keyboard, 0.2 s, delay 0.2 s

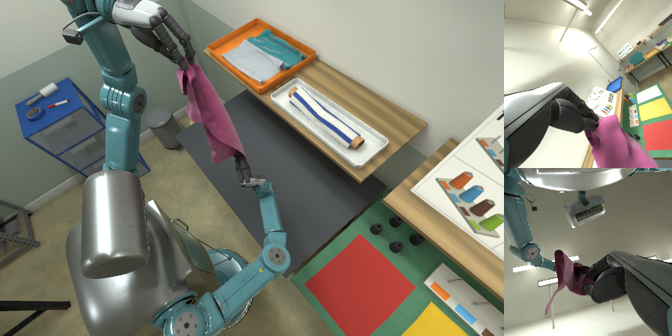R -126 659 429, -18 -75 64, -15 -62 -77, 0, tips 14 50 120, 22 53 124, 5 57 125. L -172 277 409, 46 87 -20, -79 50 35, 0, tips 11 -41 125, 22 -46 124, 3 -50 127. Base. Camera 1073, -11 86 50, 99 13 0

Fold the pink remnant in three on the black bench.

R> d7 f7 s9 k5 j1 L> f16 w5 q3
